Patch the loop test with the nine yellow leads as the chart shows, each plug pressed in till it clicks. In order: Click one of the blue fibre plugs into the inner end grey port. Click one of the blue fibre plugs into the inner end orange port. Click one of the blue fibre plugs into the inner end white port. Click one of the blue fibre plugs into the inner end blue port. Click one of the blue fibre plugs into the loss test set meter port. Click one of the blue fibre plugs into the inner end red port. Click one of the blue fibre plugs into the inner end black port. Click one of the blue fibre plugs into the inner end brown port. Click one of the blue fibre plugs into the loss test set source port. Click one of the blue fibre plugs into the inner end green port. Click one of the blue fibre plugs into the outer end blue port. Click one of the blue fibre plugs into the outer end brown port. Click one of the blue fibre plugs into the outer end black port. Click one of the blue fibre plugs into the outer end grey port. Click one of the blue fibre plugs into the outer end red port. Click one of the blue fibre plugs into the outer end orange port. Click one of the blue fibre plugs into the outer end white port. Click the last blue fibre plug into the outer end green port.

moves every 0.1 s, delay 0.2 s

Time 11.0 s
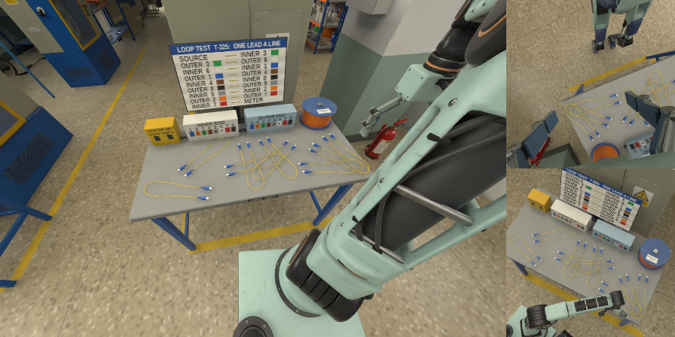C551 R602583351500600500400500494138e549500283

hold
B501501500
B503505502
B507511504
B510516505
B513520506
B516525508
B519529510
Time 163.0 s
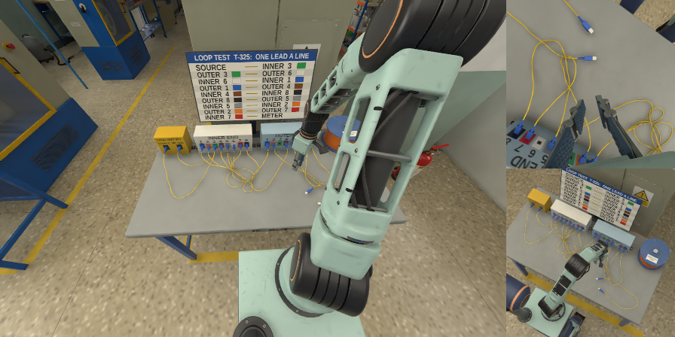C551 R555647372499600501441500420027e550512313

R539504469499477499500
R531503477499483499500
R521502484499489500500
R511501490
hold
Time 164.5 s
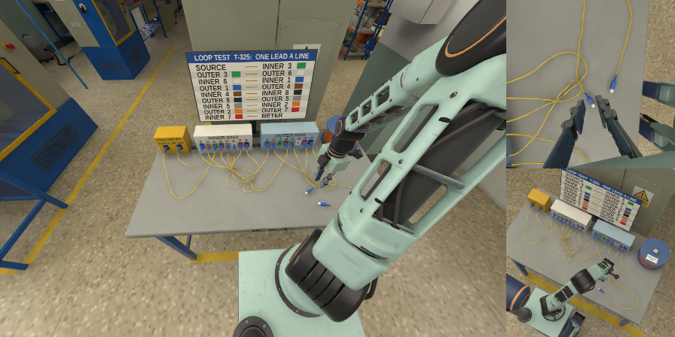C551 R572649354500600500537500407027e564510301

hold
hold
hold
R500516500500499500500
R500532499
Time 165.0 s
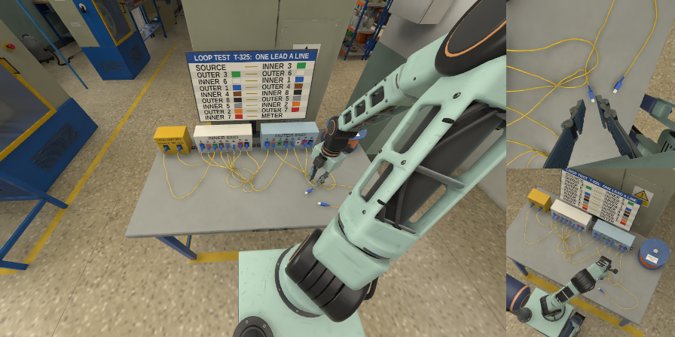C551 R568649355500600500555500416027e564510301

R500537499
R500533499
R500524500501500500500
R500515500501500500473
R500508500
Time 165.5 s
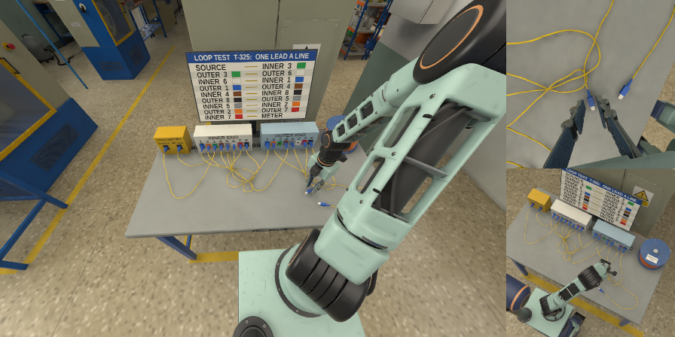C551 R568664354500600499556500417027e568518311

hold
hold
hold
hold
hold
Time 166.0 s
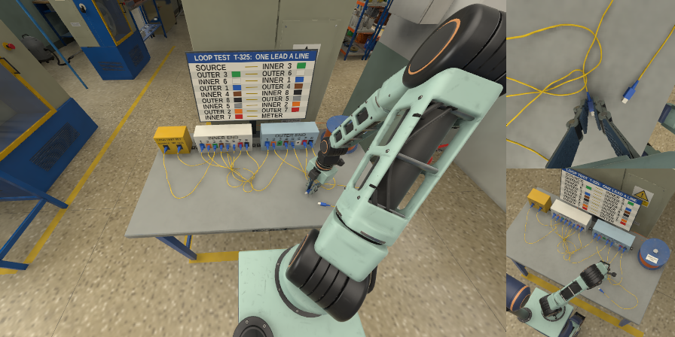C551 R568668354500600500556500417012e569520314

hold
R500485500
R500470503500503500500
R499461511500519500500
R499461522499537501500
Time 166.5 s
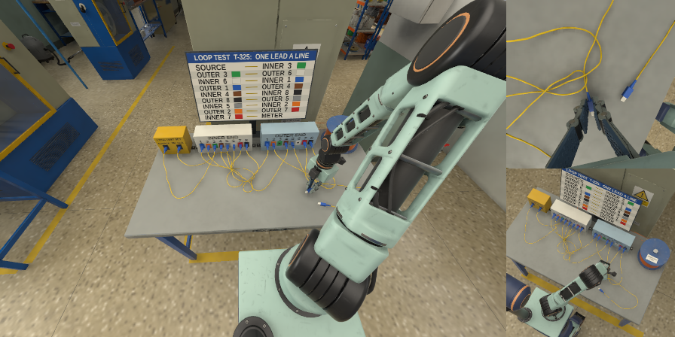C552 R568664354500600500555500417012e568519312

R497472534499546501500
R497487540499547501500
R497497542500547501500
R497500541500547500500
R497500540501547500500
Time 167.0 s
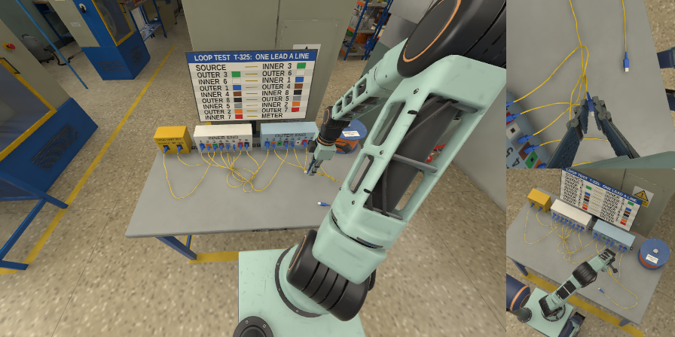C551 R567649370499600500485500401012e561514311

R497500542501548500500
R497500543501548500500
R497501545501548500500
R496501546501545500500
R496503546501540500500
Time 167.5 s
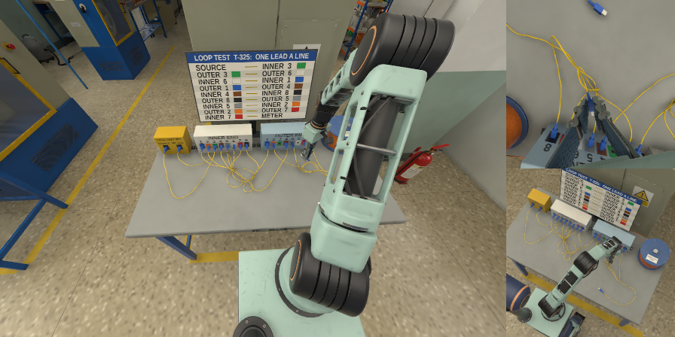C551 R566649393499600501414500449012e553523325

R497511537501524500500
R499517526501509500500
R500515517
R500508511
R499503506
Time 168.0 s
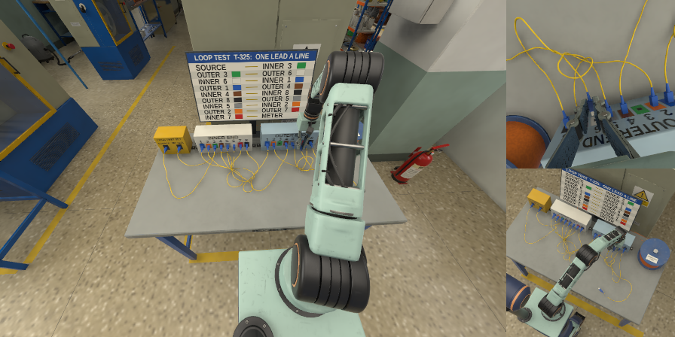C552 R564654412500600501400500495012e547537339

hold
R500500500
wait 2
R500500500
R499500502
R498500504
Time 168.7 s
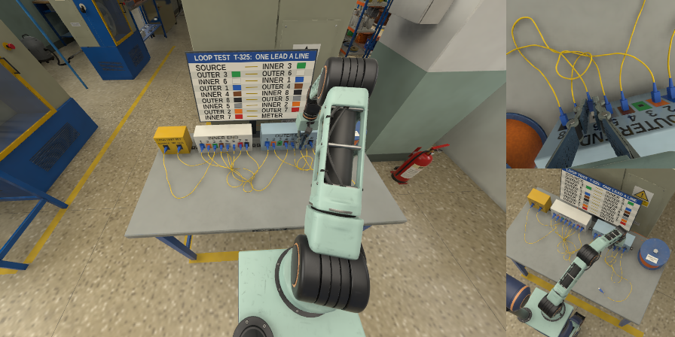C551 R564655415500600502400500494012e547540341

R499500505
R500499506
R500500506
R499500507501500500500
R499500508
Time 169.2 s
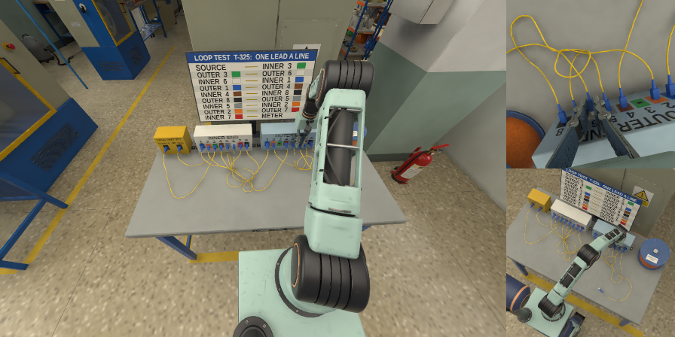C551 R564655417500600501400500494012e547542342

R499500509
R499500510
R499500511
R499500509
R500500503
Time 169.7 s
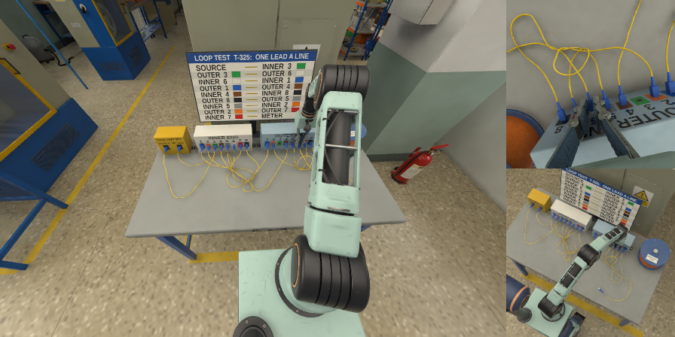C551 R564655419500600500400500494012e547544344

R500500500
R500500499
hold
hold
hold
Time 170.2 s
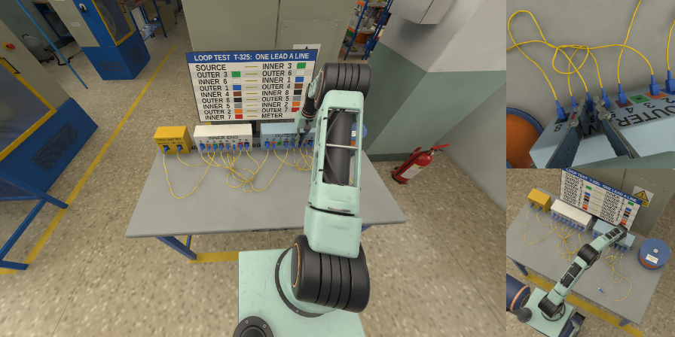C551 R564655419500600502400500494012e547543342

hold
R500500499
R500500498
hold
hold
R500500500500500500500
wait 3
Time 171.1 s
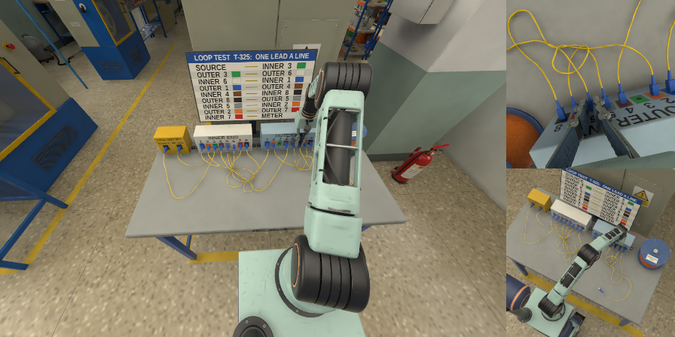C552 R563655419500600503400500494012e547543342

R500500500500500500510
R500500500500500500509
hold
hold
hold
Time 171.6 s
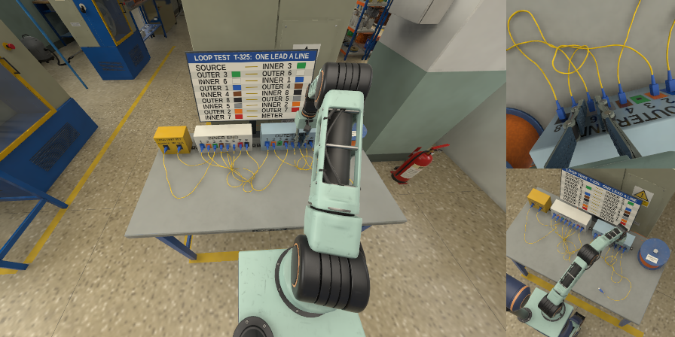C551 R563655419500600503400500494021e547543342

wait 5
R501489489500499500506
R504479476500497500500
R508481460500488500500
R510493448499479500500
R512499441499474500500
R512499440499471500500
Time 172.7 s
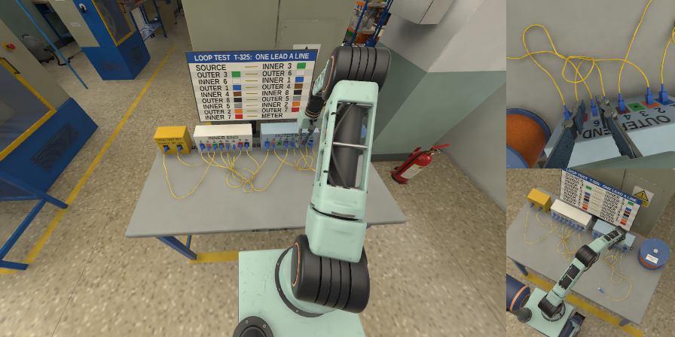C551 R566649406500600503402500482027e550529332

R512499440498468500500
R511500441498467499500
R511500442499468499500
R511500441499468500500
R512499441498469500500
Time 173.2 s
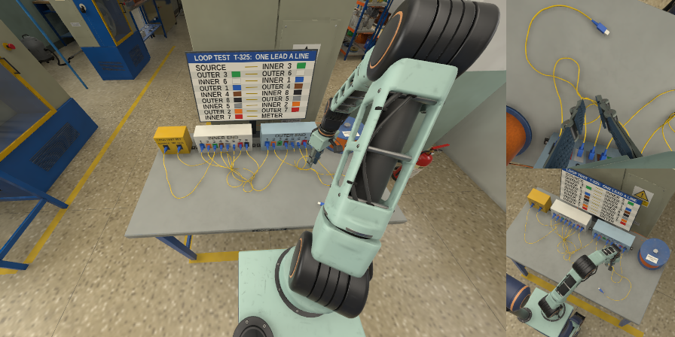C551 R571649377499600502423501436027e556517317

R512500443498471499500
R510500451499475499500
R508500459499481500500
R507500469499487500500
R505500476499491500500
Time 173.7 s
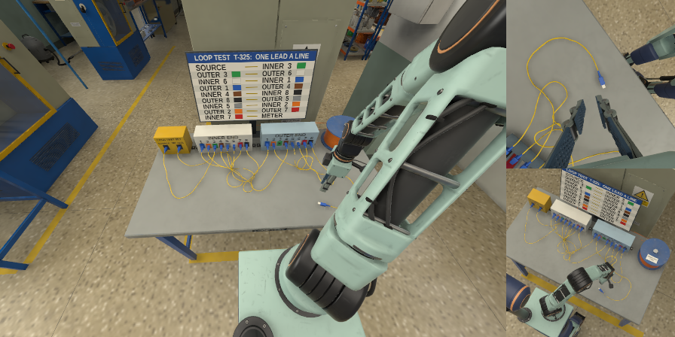C551 R577649346500600501468501405027e560508299

R503500487499495500500
hold
hold
hold
hold
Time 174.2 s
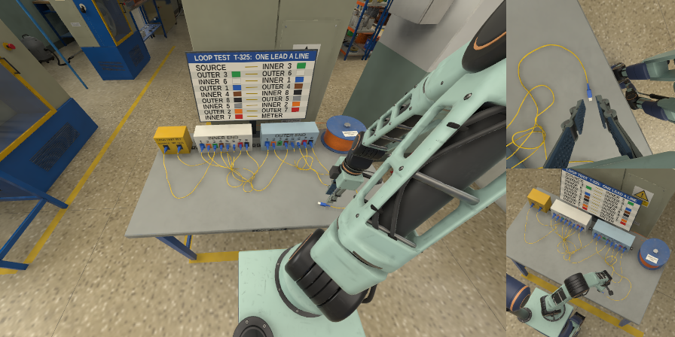C551 R579649336500600500483500401027e561505293

R502516500500504500500
R504532501500507500500
R505537501500507500500
R503533501500505500500
R501525499
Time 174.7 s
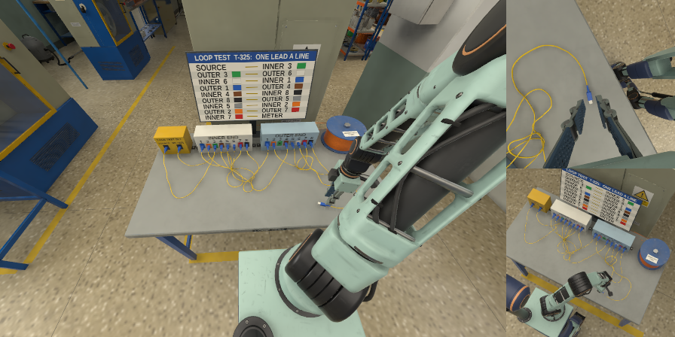C551 R580656336500600500478500403027e565509298

R501517500500501499473
R500508500
hold
hold
hold
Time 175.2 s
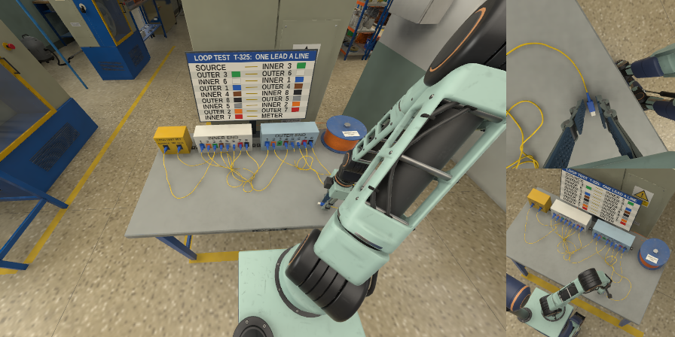C552 R581668336500600500473500404027e569516308

hold
hold
hold
hold
hold
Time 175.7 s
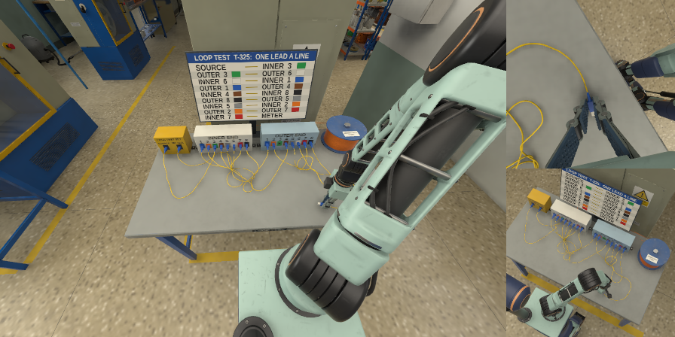C551 R581668336500600500473500404012e569516308

hold
hold
R500484500
R498467503500503500500
R491458515500511500500
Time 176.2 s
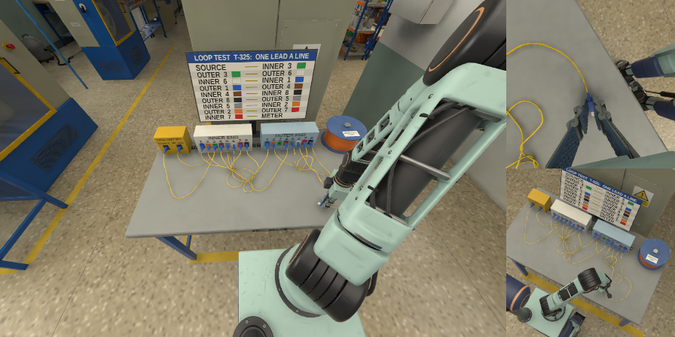C552 R581667336500600499473499404012e569516308

R482460530500518501500
R473474545500524501500
R468490554500528501500
R465499558500530501500
R465501557501530501500
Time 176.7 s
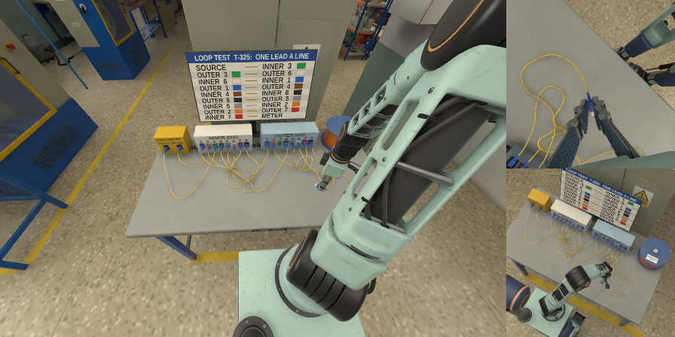C551 R572649351500600500446500416012e558508301

R465500557501531501500
R465500558501531501500
R466501556501529500500
R467500555502528500500
R468500553502525500500
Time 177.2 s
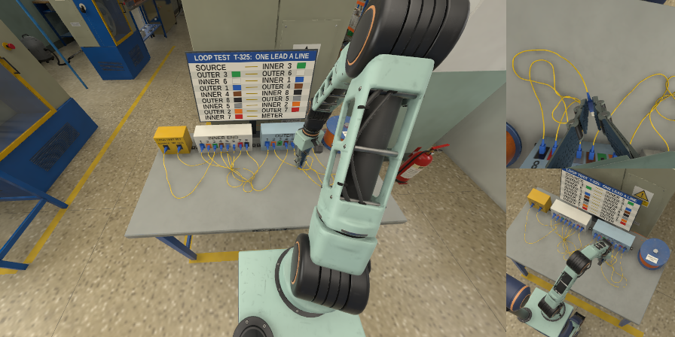C552 R554649382499600500409499459012e547516319

R471502549502520500500
R480510539501512500500
R488517528501505500500
R495515520
R498509513
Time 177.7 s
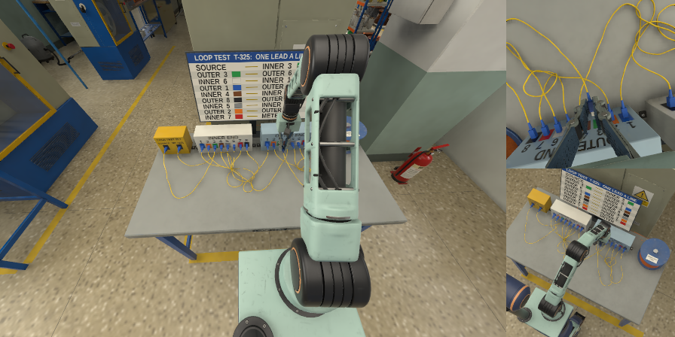C552 R539653409500600501400500494012e534533337

R500503507
hold
R501500500
hold
hold
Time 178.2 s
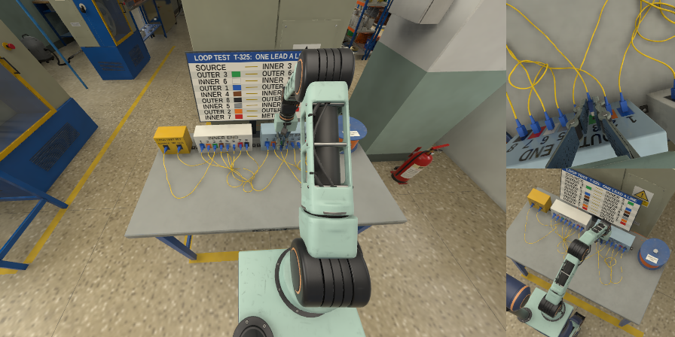C551 R538655413500600502400500494012e534536339

hold
R500500501
R500500504
R500500505
R500500505
R500500505
R500500504
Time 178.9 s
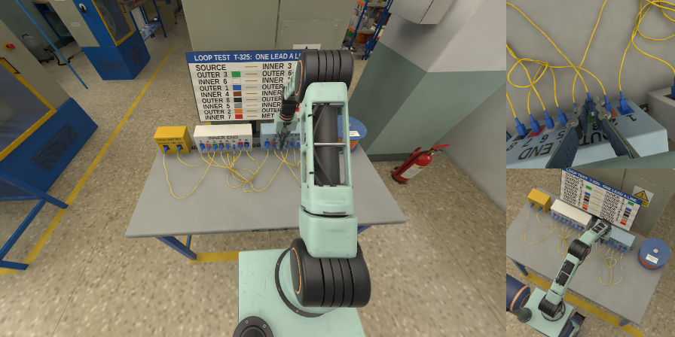C552 R538655414500600502400500494012e534537340

R500500505
R500500506
R500500507
R500500508
R500500509
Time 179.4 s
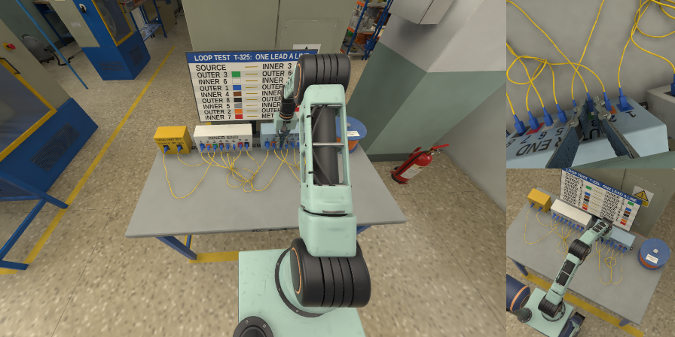C551 R538655416500600501400500494012e534539341

R500500510
hold
R500501506
R500500501
R500500499
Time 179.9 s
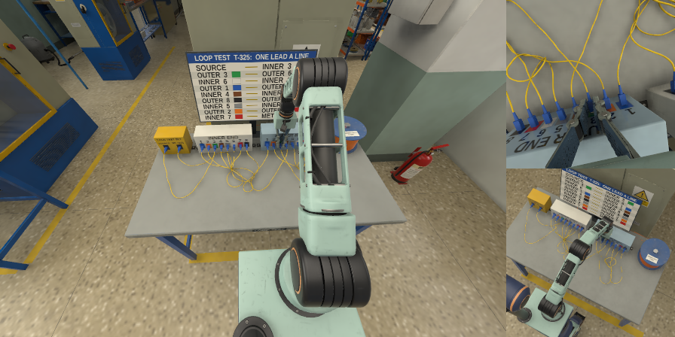C551 R538655418500600500400500494012e534541343

R501500498
hold
hold
R500500498500501500510
R500500498500501500509
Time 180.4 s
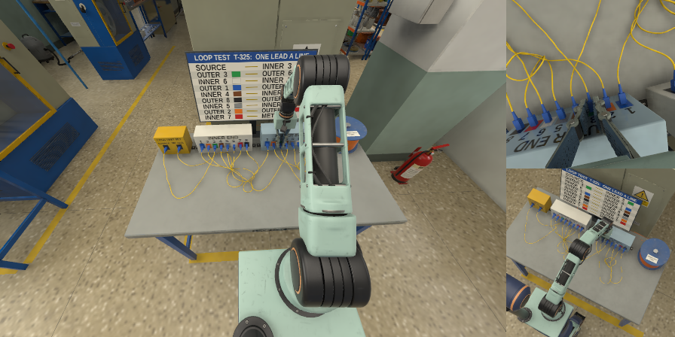C552 R538655417500600502400500494012e534539341

hold
hold
hold
hold
R501484491
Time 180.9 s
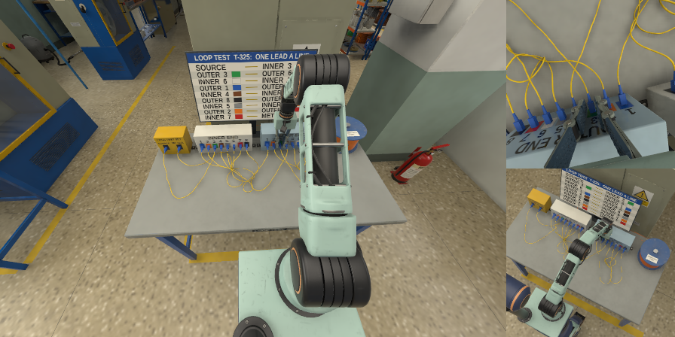C551 R538655417500600502400500495021e534539341

R501468479500500500539
R500460463
R498462451
R498463445
R498464444
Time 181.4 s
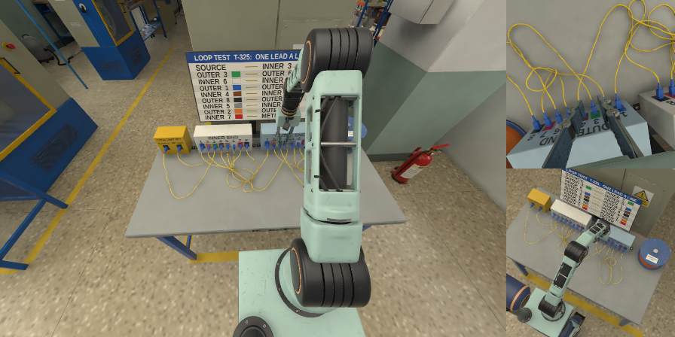C552 R538641402500600503400500495046e534522327

R498468449
R498473457
R499480467
R499485476
R499492488
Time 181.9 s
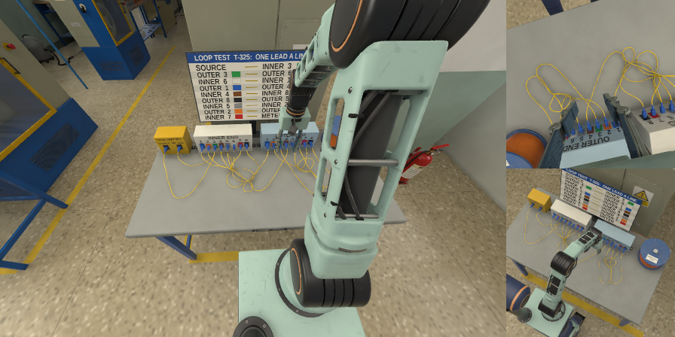C551 R537626379500600504400500495060e534507307

hold
hold
hold
R500500499
hold
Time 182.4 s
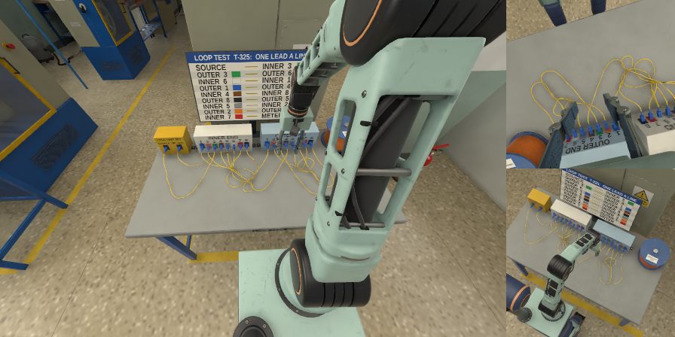C552 R537623374500600502400500495060e534504300

R500500500
hold
hold
hold
hold
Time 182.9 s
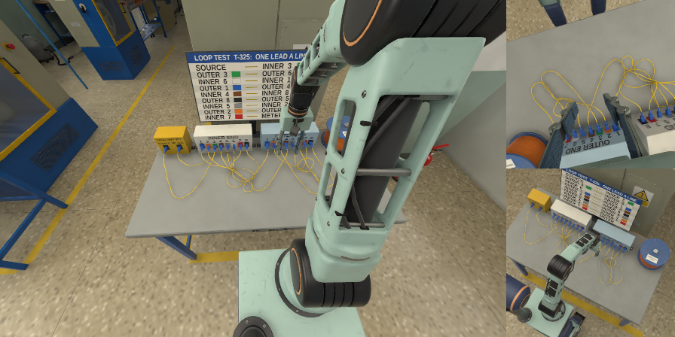C551 R537623374500600502400500495060e534504300

hold
hold
hold
hold
hold
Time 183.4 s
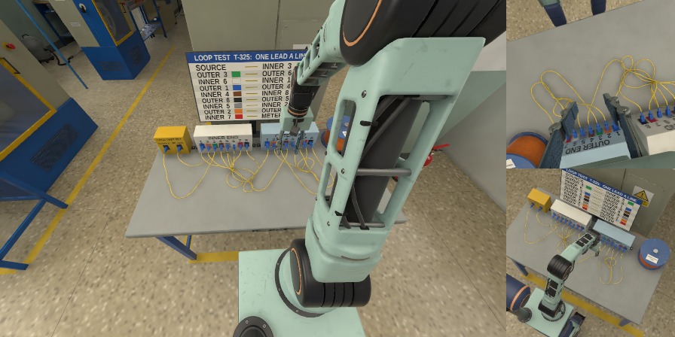C551 R537623374500600502400500495060e534504300

done
